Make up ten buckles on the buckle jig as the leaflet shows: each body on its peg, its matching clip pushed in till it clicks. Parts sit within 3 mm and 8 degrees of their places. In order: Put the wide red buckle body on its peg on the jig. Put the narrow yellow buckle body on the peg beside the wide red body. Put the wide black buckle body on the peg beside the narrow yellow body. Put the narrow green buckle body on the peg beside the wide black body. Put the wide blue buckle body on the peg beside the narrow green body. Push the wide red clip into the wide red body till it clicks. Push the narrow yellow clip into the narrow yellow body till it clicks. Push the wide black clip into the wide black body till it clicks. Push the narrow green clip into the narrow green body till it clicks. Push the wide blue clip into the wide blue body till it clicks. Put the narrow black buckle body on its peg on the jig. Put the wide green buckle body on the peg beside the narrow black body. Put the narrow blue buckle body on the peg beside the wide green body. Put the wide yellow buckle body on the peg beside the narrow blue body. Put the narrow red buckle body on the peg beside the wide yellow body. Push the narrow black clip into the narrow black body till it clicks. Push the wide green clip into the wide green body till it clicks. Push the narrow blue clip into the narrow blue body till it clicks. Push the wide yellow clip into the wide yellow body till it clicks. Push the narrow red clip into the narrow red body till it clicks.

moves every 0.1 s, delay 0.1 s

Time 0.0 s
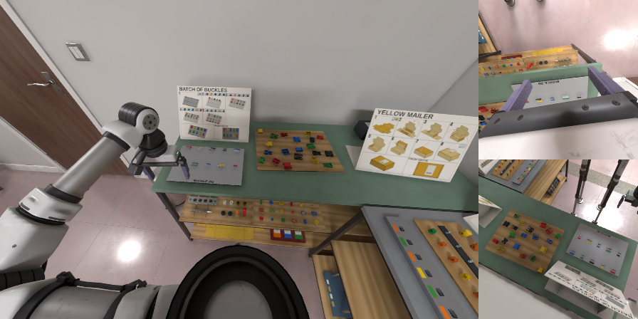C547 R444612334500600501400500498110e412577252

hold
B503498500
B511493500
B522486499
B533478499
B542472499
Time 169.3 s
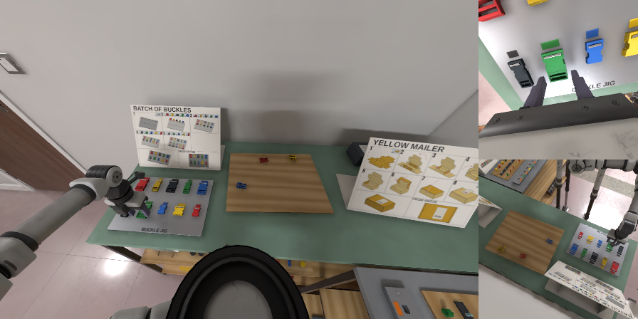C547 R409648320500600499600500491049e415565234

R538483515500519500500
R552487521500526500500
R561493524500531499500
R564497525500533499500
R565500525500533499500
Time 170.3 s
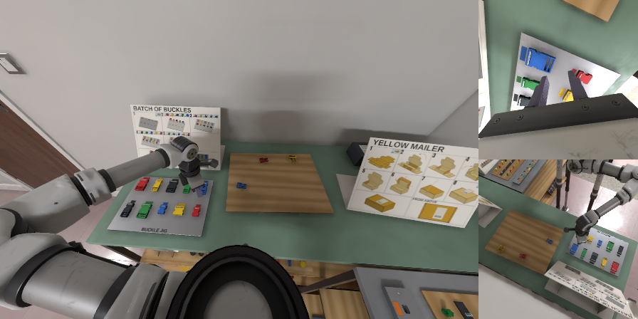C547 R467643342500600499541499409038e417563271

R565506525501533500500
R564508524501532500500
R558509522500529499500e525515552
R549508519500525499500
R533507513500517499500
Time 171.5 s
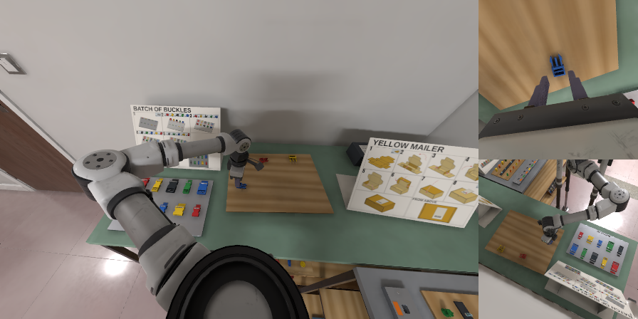C547 R503648356500600499480499402038e432570304

R501514498
R501517497
R500514499501500500462
R500509500
R500505500
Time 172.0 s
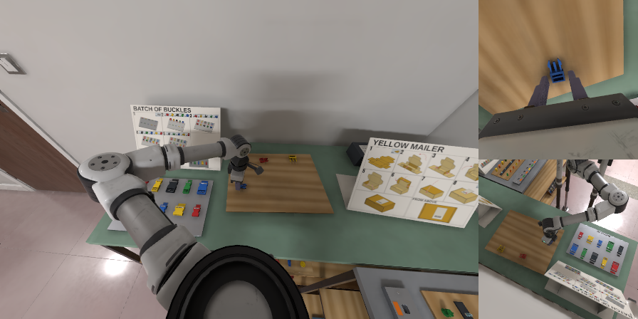C547 R503654355500600500481500402038e432573304

hold
hold
hold
R500492500
R499484499500499500500
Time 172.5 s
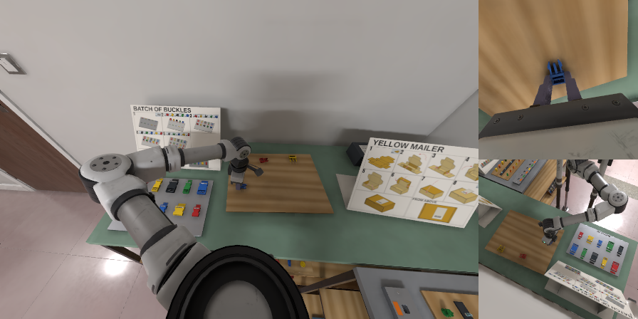C547 R503654355500600500481500402025e432573304

R492478496500495500500
R482477490500489500500
R468479483500480500500
R457485476499473500500
R450491471499469500500
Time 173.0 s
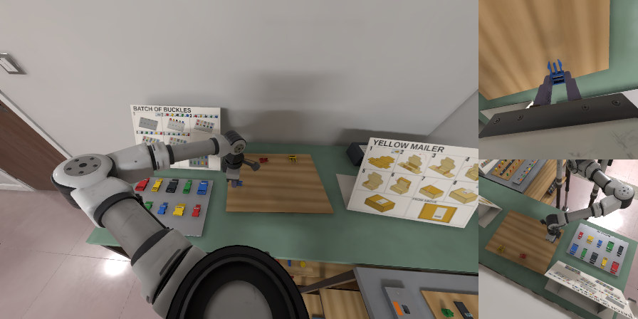C547 R491644349500600500506500400025e424566291

R447497469500468500500
R446499469500467500500
R446500470500467500500
R447500470499467500500e489497441
R447501470499467500500e493498442
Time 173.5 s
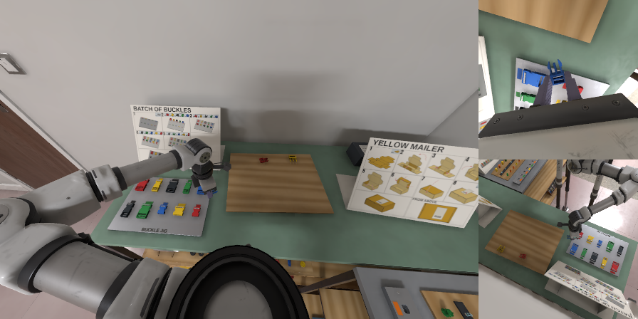C547 R467643335500600500555500416025e415562261

R446502470500467501500e497498443
R446504469500467501500
R446508469500467501500
R447511471500468500500
R452512473500471500500
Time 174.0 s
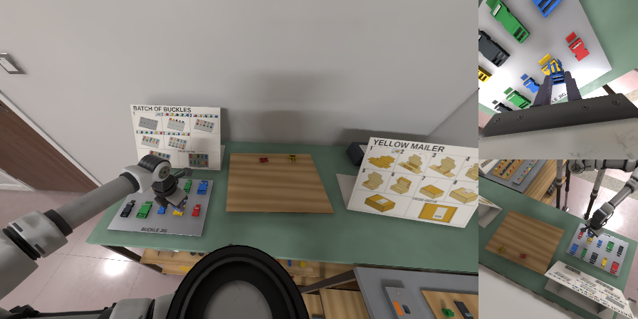C547 R439645319500600500592500461025e415562234

R460512477500475500500
R473509484500483501500
R485507491499491501500
R494503497
R498501499500499500500
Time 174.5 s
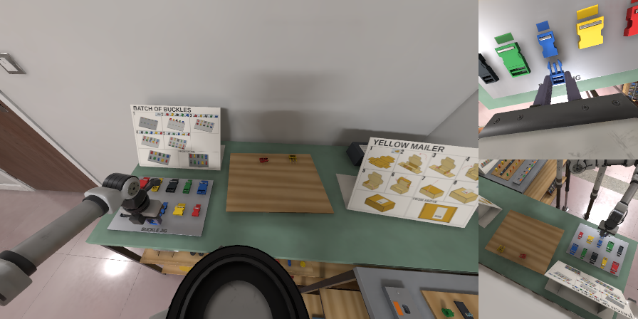C547 R424650311500600500600500492025e417563225

hold
R500500500
hold
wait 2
R500506500499500500500
R501511501
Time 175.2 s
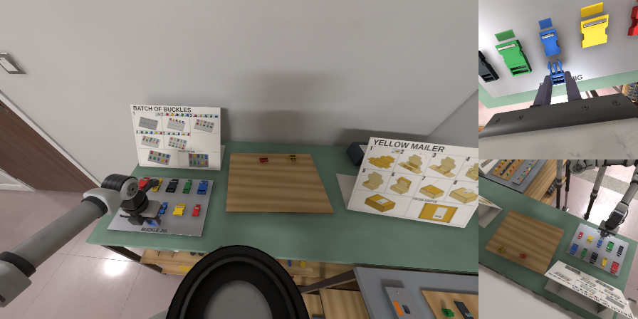C547 R424650311500600500600500493025e417563226

R501511502
R501507502500501500500
R500504503
R500501504
R500501507
